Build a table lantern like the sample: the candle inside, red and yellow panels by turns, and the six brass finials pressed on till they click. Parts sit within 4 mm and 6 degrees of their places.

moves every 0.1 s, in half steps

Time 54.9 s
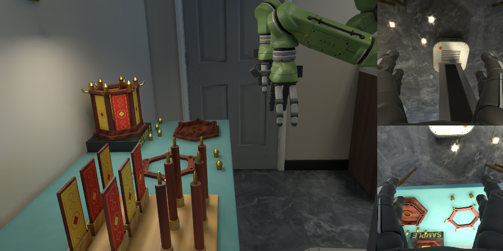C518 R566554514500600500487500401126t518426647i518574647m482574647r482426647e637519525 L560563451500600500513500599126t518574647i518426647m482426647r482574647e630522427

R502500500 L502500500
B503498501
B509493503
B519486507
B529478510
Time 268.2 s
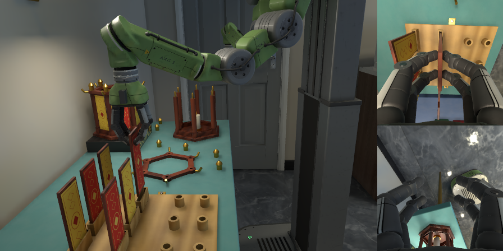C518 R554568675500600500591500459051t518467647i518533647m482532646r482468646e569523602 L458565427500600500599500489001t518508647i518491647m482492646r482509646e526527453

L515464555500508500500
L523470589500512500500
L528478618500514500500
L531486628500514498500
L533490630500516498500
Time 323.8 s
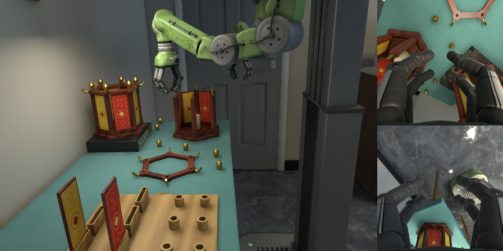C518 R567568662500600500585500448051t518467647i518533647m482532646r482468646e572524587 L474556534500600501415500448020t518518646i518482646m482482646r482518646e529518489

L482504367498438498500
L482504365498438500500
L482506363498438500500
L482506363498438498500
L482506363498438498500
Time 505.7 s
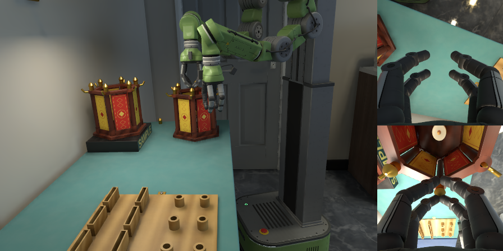C518 R498556555497599486599501488000t518494647i518507647m482506647r482492647e549526614 L515568502500600500519500402033t518524646i518476646m482475647r482524647e581523539

R504526503m500493497r500505497
R504532503m500494498
R501536504
R501536504
R503532505
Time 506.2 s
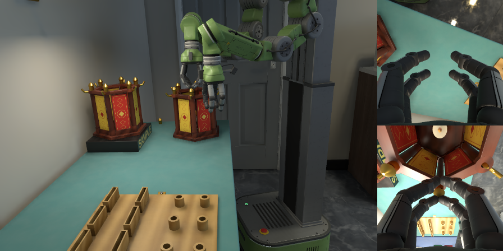C518 R498557555496599484599502488000t518495647i518507647m482504645r482490646e549527614 L516568502500600500519500402033t518524646i518476646m482475647r482524647e580523539

R503522505t500504498i500494497
R503512505 L498500500
R501500504
R503492505t500503498
R503490505t500498499i500500499m500501499r500502499
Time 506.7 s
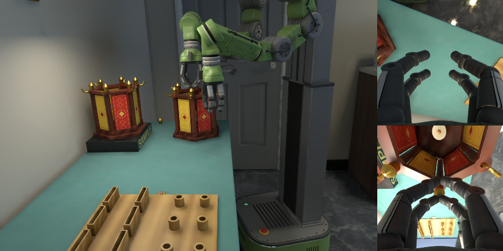C518 R498556555498599486599501488000t518495647i518507647m482504646r482491646e549526614 L515568502500600500519500402033t518524646i518476646m482475647r482524647e580524539

Rt500488500i500510500m500511500r500492500
Rt500483500i500517500m500518500r500486500
Rt500485501m500517501
Rt500492500
Rt500497500
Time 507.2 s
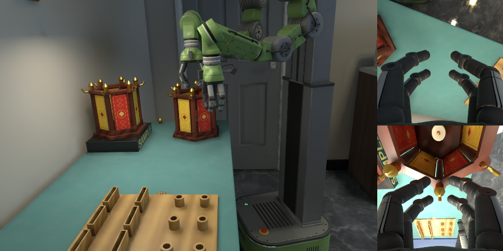C518 R498555555498599487599501488029t518477647i518522647m482521647r482479646e549525614 L515568502500600500519500402033t518524646i518476646m482475647r482524647e581523539

hold
R502502502t500501500
R502512502t500501500
R504524503i500499500
R504532503
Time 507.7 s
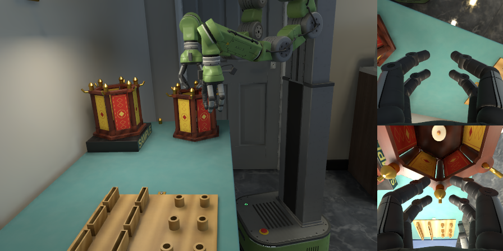C518 R498558555498599487599501488030t518477647i518524647m482523647r482478646e549527614 L515568502500600500519500402033t518524646i518476646m482475647r482524647e581523539

R502532502
R502520502
hold
hold
Rt500503500i500497500m500497500r500502500
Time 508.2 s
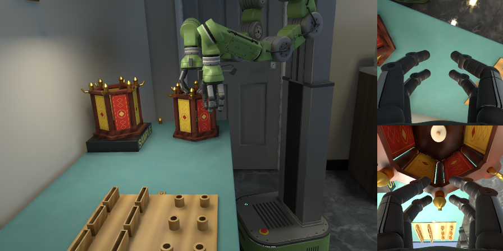C518 R498563555498599487599501488029t518477647i518523647m482523647r482478646e550529615 L515568502500600500519500402033t518524646i518476646m482475647r482524647e581523539

Rt500505500i500495500m500495500r500507500
Rt500505500i500495500m500495500r500509500
Rt500505500i500495500m500494500r500504500
Rt500505500i500495500m500494500r500504500
Rt500501500i500499500m500498500r500501500
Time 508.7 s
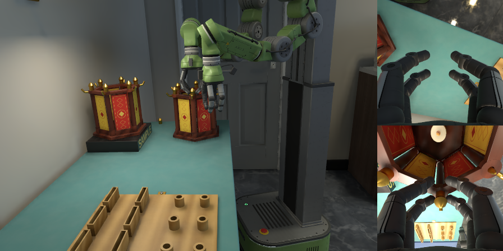C518 R498563555498599487599501488014t518485647i518516647m482517647r482483647e550529615 L515568502500600500519500402033t518524646i518476646m482475647r482524647e581523539

Rt500510495i500485493m500484492r500517493
Rt500521489i500470483m500468482r500533482
Rt500527484i500463475m500460473r500541473
Ri500472480m500460473r500541472
Rt500513492i500480488m500466481r500534480
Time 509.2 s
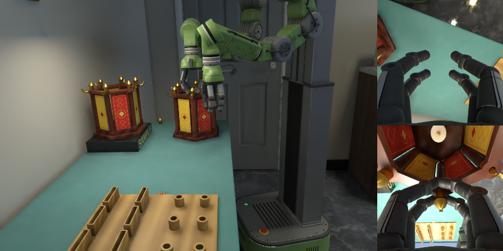C518 R498563555498599487599501488000t518494642i518503640m482514645r482487645e550529615 L515568502500600500519500402033t518524646i518476646m482475647r482524647e581523539

Rt500507496i500489495m500475488r500526488
Rt500500499i500498499m500484493r500517493
Rt500493502i500508503m500494498r500507498
Rt500491502i500512504m500498499r500503499
Rt500492502m500497499
Rt500511495i500486493m500475488r500524488
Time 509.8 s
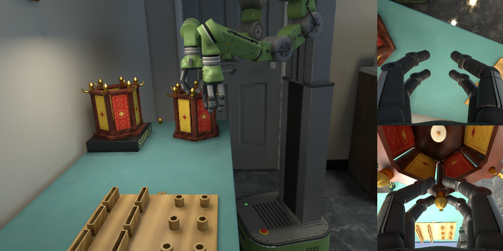C518 R498563555498599487599501488012t518485644i518513644m482517646r482485646e550529615 L515568502500600500519500402033t518524646i518476646m482475647r482524647e581523539

Rt500530482i500461472m500455468r500545468
Rt500540469i500450451m500444446r500555445
Rt500530476i500461462m500446450r500553449
Rt500524481i500467472m500451460r500548459
Rt500519487i500474480m500456469r500543469
Rt500513491i500481487m500463477r500537476
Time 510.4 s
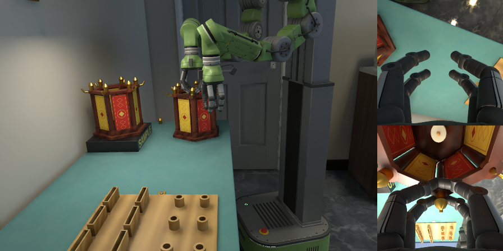C518 R498563555498599487599501488000t518493640i518503639m482515645r482487645e550529615 L515568502500600500519500402033t518524646i518476646m482475647r482524647e581523539

Rt500507495i500488493m500470484r500530483
Rt500501499i500497498m500478490r500522490
Rt500494502i500506503m500487495r500513495
Rt500488504i500516506m500497499r500503499
Rt500489504i500515506m500497499r500503499
Rt500511494i500486492m500472486r500528485
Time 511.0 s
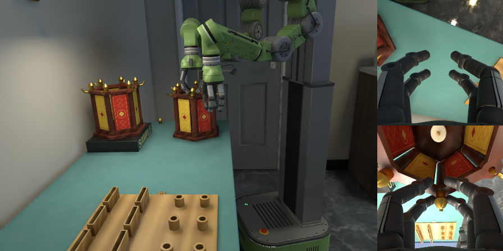C518 R498563555498599487599501488018t518482644i518516645m482516646r482485646e550529615 L515568502500600500519500402033t518524646i518476646m482475647r482524647e581523539

Rt500533479i500458467m500452463r500548463
Rt500541468i500450450m500444445r500555444
Rt500528478i500464465m500447450r500553449
Rt500522484i500470476m500451460r500549459
Rt500517489i500476483m500456469r500543468
Rt500511493i500483490m500463477r500537476
Rt500505497i500491495m500470484r500530483
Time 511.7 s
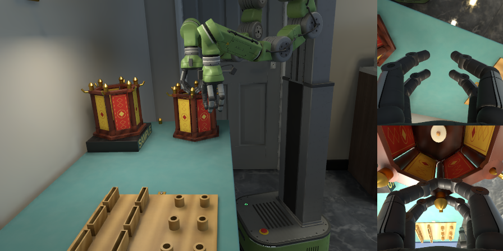C518 R498563555498599487599501488000t518493639i518503638m482514645r482487645e550529615 L515568502500600500519500402033t518524646i518476646m482475647r482524647e581523539

Rt500499500i500499500m500478490r500522490
Rt500493503i500508504m500487495r500513495
Rt500487505i500517508m500497499r500503499
Ri500517507m500498499r500503499
Rt500511495i500486492m500472486r500528485
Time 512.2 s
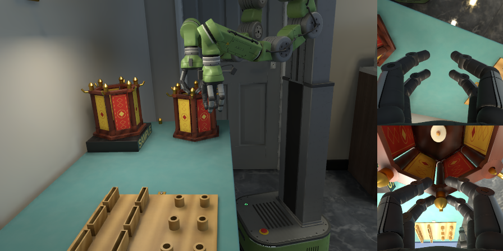C518 R498563555498599487599501488021t518480644i518517645m482516646r482485646e550529615 L515568502500600500519500402033t518524646i518476646m482475647r482524647e581523539

Rt500533479i500458466m500452463r500548462
Rt500541468i500449449m500444445r500555444
Rt500527479i500465467m500447450r500553449
Rt501521485i500472478m500451460r500549459
Rt501516490i500478485m500457469r500543468
Rt501510494i500485491m500463477r500537476
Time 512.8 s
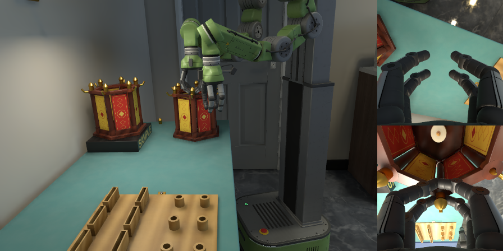C518 R498563555498599487599501488000t519493638i518502637m482514645r482487645e550529615 L515568502500600500519500402033t518524646i518476646m482475647r482524647e581523539

Rt500504498i500492497m500470484r500530484
Rt500498501i500500502m500478491r500522490
Rt500493503i500509505m500487495r500513495
Rt500488505i500517508m500497499r500503499
R502496502t500489505i500517507m500498499r500503499
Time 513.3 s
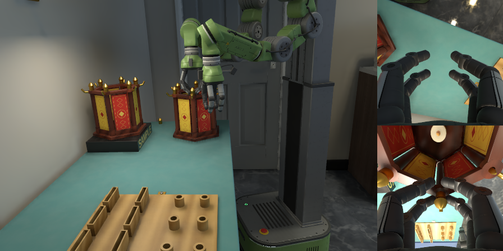C518 R498563555498599487599501488014t519483643i518513643m482516646r482485646e550529615 L515568502500600500519500402033t518524646i518476646m482475647r482524647e581523539

R502492502t500511495i500486492m500472485r500528485
R502490502t500533479i500457466m500452463r500548462
R502490502t500541468i500449449m500445445r500555444
R502492502t500527479i500465467m500447450r500553449
Rt500521485i500471477m500451460r500549459
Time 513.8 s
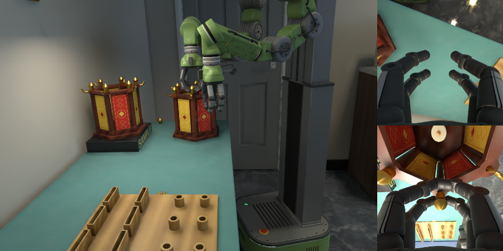C518 R498561555498599487599501488000t519494638i518502636m482514644r482487644e550528614 L515568502500600500519500402033t518524646i518476646m482475647r482524647e581523539

Rt500516490i500478485m500457470r500543469
Rt500510494i500485491m500463477r500537476
Rt500504498i500492497m500470485r500530484
Rt500498501i500500501m500478490r500522490
Rt500493503i500509505m500487495r500513495
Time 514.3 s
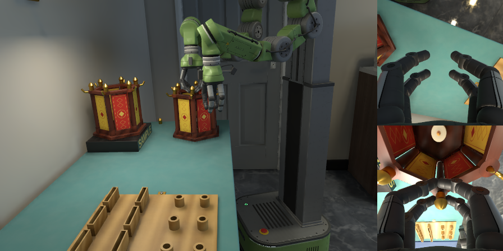C518 R498561555498599487599501488000t519490639i518503638m482515645r482487645e550529614 L515568502500600500519500402033t518524646i518476646m482475647r482524647e581523539

Rt500487505i500517508m500497499r500503499
Rt500493503i500511505m500492497r500508497
Rt500516492i500479487m500466480r500534480
Rt499537476i500454460m500448457r500551456
Rt499538471i500453453m500445446r500554445
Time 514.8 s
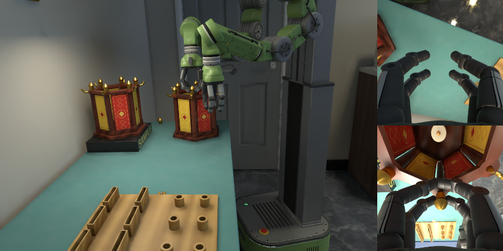C518 R498561555498599487599501488000t518493638i518502637m482514645r482487645e550529614 L515568502500600500519500402033t518524646i518476646m482475647r482524647e581523539

Rt500526481i500467470m500448454r500551453
Rt501520486i500473479m500453463r500547462
Rt501514491i500479486m500458472r500541472
Rt500509495i500486492m500465479r500535479
Rt500503498i500494497m500472486r500527486
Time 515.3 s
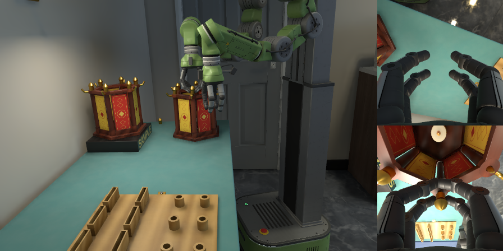C518 R498561555498599487599501488000t519493639i518503638m482514645r482487645e550529614 L515568502500600500519500402033t518524646i518476646m482475647r482524647e581523539

Rt500497501i500503502m500481492r500519492
Rt500491504i500511506m500490497r500510497
Rt500487506i500518509m500498500r500502500
Rt500500501i500500501m500483493r500517493
Rt500524487i500469479m500459473r500541472
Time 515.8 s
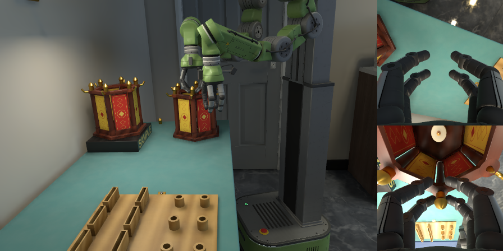C518 R498561555498599487599501488011t519485643i518512643m482515646r482486646e550529614 L515568502500600500519500402033t518524646i518476646m482475647r482524647e581523539

Rt500540470i500450451m500445448r500554447
Rt500533474i500459458m500445446r500554445
Rt499526481i500466470m500448453r500551453
Rt499521486i500472479m500452462r500546463
Rt499515491i500479486m500458471r500541472
